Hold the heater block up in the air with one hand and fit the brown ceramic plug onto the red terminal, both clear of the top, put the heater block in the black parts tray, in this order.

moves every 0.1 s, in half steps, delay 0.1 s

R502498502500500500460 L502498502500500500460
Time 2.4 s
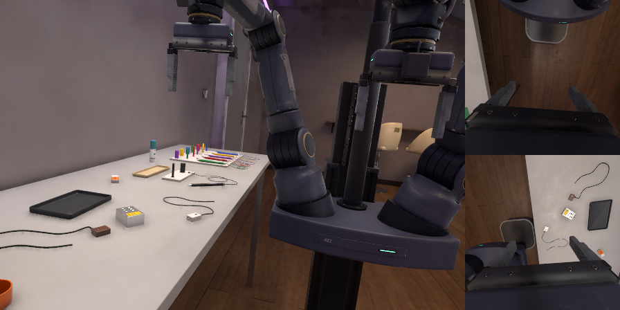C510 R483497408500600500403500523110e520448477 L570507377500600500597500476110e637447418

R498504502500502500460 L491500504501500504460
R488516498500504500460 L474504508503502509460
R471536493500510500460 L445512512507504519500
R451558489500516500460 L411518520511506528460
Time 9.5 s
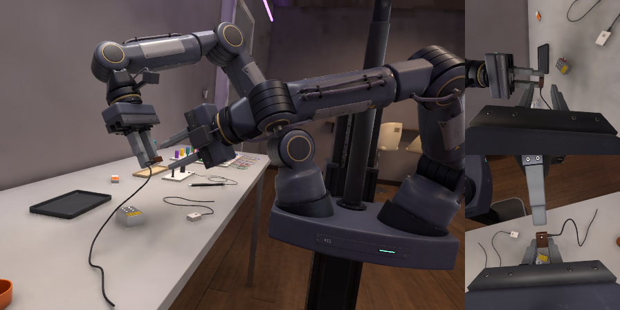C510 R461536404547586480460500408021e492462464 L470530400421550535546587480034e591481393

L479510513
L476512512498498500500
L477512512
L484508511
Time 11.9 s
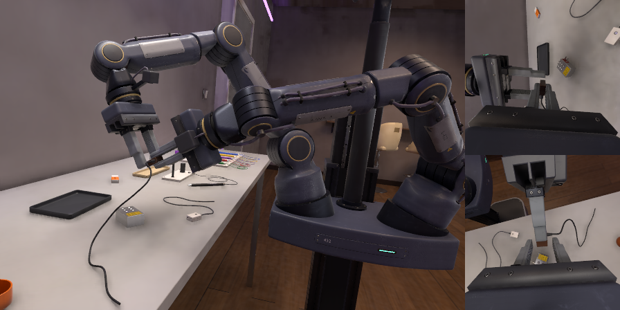C510 R461535404547586480460500408040e492462464 L464533403421551534546586479011e585485396

R479516515516518521500 L548470484524484490500
R474550522526530533500 L548470482542474483500
R471578523531538540500 L533480488555466477500
R471590523531538542500 L517488495562462473500
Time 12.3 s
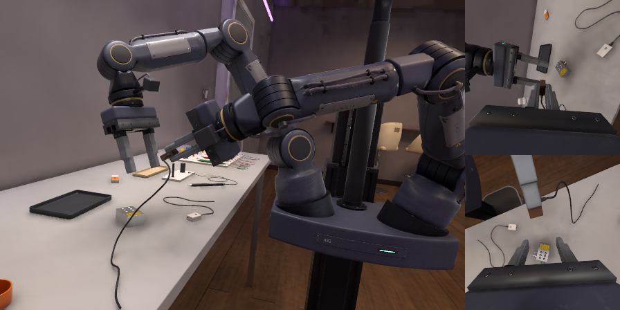C510 R456541407529595486446504416063e495460464 L472528399420550533554584503011e593478394

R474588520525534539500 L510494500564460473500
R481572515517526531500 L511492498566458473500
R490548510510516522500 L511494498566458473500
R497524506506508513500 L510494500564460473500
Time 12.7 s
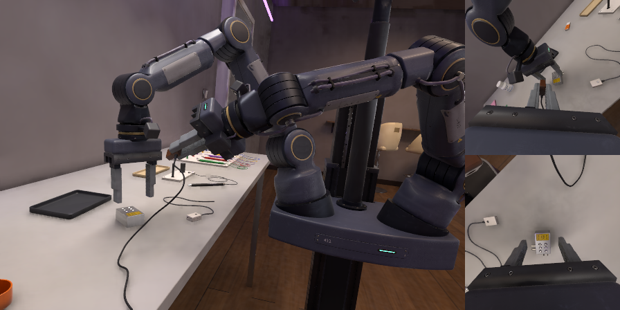C510 R451558410504600498429501430064e496459461 L474527399421550534560558554011e594475397

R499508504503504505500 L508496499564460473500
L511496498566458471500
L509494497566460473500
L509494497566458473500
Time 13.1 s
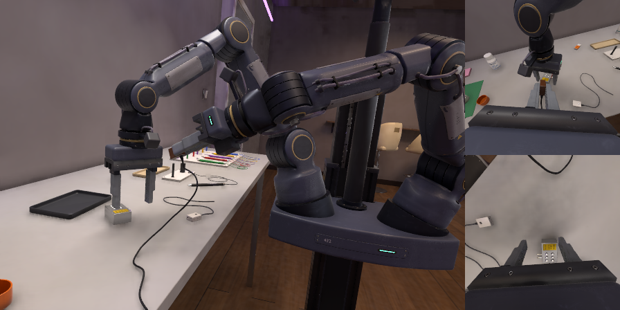C510 R451560411500600500427500432064e495459460 L475526398421551534547514587011e593473400

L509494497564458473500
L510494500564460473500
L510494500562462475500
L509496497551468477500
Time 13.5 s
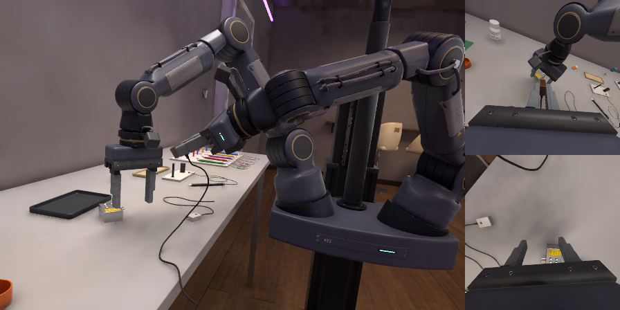C510 R451560411500600500427500432064e495459460 L477525397421550535518466592011e593471403

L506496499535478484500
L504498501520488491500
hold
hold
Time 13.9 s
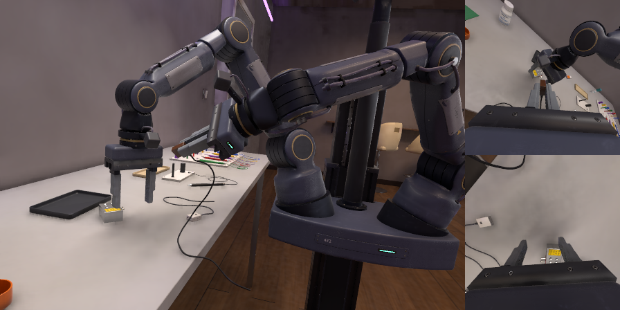C510 R451560411500600500427500432064e495459460 L477525397421550535501444583011e593470404

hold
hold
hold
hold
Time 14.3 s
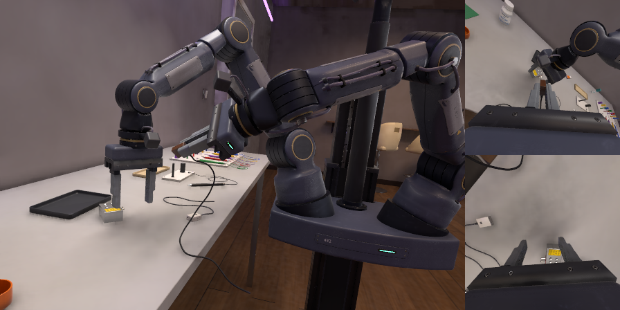C510 R451560411500600500427500432064e495459460 L477525397421550535501445583011e593470404

R491498504500504500500
R478498508500510500500
R457498513500516502500
R444500516500522502500
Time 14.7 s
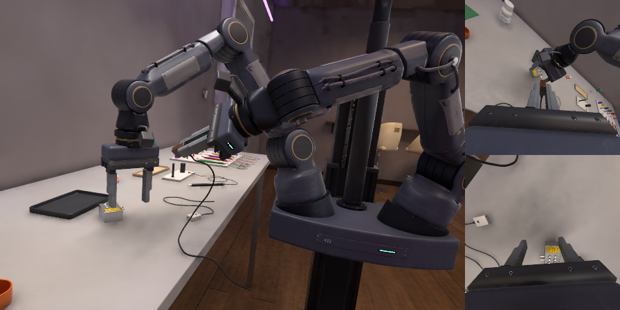C510 R447560412500600500424500435064e495460460 L477525397421550535501445583011e593470404

R450514515500518500500
R472526511500512500500
R489536506
R498534502
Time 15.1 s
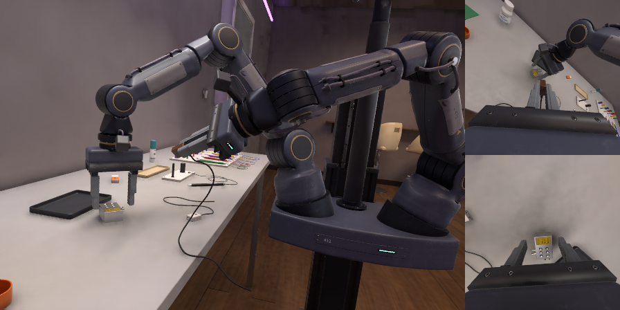C510 R439564414500600500417500444064e490464458 L477525397421550535501445583011e593470404

R502532500
R502524500
R502512500
hold
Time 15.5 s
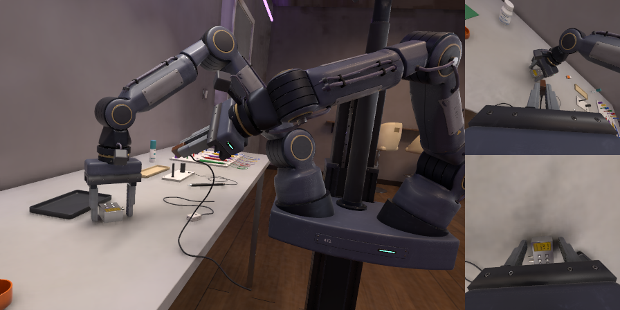C510 R438570414500600500417500444064e487466457 L477525397421550535501445583011e593470404

hold
R504498503500500500460
R504498503500500500460
R502498502500500500460
R502498500
hold
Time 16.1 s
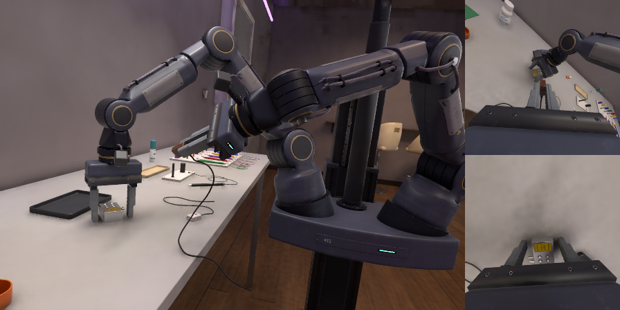C510 R438571414500600500417500444064e487467457 L477525397421550535502445583011e593470404

R502498500500500500460
R502498500500500500460
hold
hold
hold
